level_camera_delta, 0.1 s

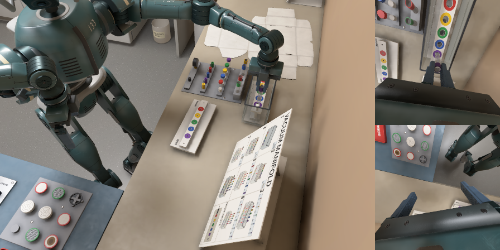R -355 684 529, -1 100 -1, -15 1 99, 110. L 241 829 805, 0 100 0, 95 0 -32, 15. Base. Camera 992, -3 79 61, 100 4 0

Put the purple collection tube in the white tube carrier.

R500500500 L499511501500500500496 B500500500
